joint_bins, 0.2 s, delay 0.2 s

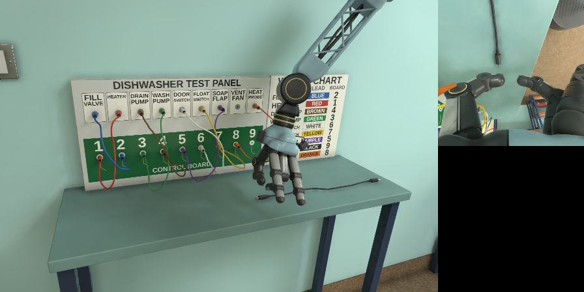R joints 42 68 42 116 -66 24 -114, 603 18 57, 0 30 -95, -93 35 11, 23, tips 0 -24 158, 30 125 157, 0 22 160, -30 123 158. Torso joints 706. Camera 118 626 450, 70 -62 -34, -66 -75 3

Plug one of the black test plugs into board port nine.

134 132 128 127 126 123 124 37 128 128 128 128 128 128 128 128 128 128 128 128 128
